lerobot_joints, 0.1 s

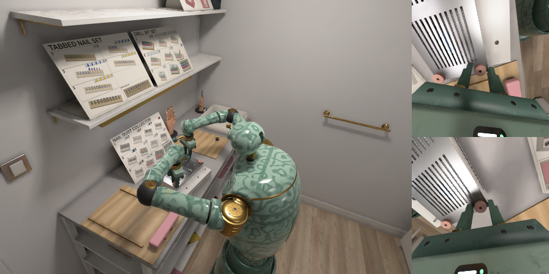R joints 116 42 -104 98 130 -101 20, 540 -215 109, 0 0 -100, 91 -42 0, 35. L joints 112 19 -96 102 129 -103 -10, 473 37 109, 0 0 -100, -83 56 0, 35. Torso joints 220. Base. Camera 12 754 971, 33 -77 -55, -90 -43 7
{"right_j1.pos": 116.2, "right_j2.pos": 42.3, "right_j3.pos": -103.8, "right_j4.pos": 98.1, "right_j5.pos": 129.7, "right_j6.pos": -100.5, "right_j7.pos": 20.3, "right_grip.pos": 31, "left_j1.pos": 111.8, "left_j2.pos": 19.3, "left_j3.pos": -95.9, "left_j4.pos": 102.4, "left_j5.pos": 128.8, "left_j6.pos": -103.0, "left_j7.pos": -9.6, "left_grip.pos": 31, "t1.pos": 220.1, "forward.pos": 0.0, "left.pos": 0.0, "turn_left.pos": 0.0}

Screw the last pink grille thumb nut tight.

{"right_j1.pos": 112.3, "right_j2.pos": 42.7, "right_j3.pos": -98.6, "right_j4.pos": 97.9, "right_j5.pos": 129.1, "right_j6.pos": -104.7, "right_j7.pos": -3.5, "right_grip.pos": 31, "left_j1.pos": 116.2, "left_j2.pos": 18.7, "left_j3.pos": -101.0, "left_j4.pos": 102.2, "left_j5.pos": 129.8, "left_j6.pos": -97.3, "left_j7.pos": 13.5, "left_grip.pos": 31, "t1.pos": 220.1, "forward.pos": 0.0, "left.pos": 0.0, "turn_left.pos": 0.0}
